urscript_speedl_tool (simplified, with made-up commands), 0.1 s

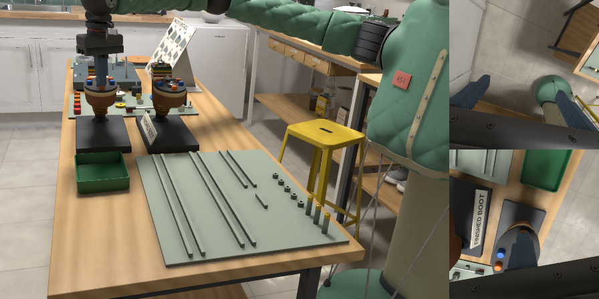R -307 300 1135, -1 100 0, -68 -1 -74, 0. L 417 149 461, 0 100 0, -45 0 89, 110. Base. Camera 1306, 3 39 92, 100 -7 0

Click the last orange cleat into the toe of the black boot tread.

right: speedl(in_tool([0.000, 0.000, 0.000, 0.00, 0.00, 0.00]), a=5)
right: rq_move(255)
left: speedl(in_tool([0.000, 0.000, 0.000, 0.00, 0.00, 0.00]), a=5)
left: rq_move(0)
set_base([0.000, 0.000, 0.00])
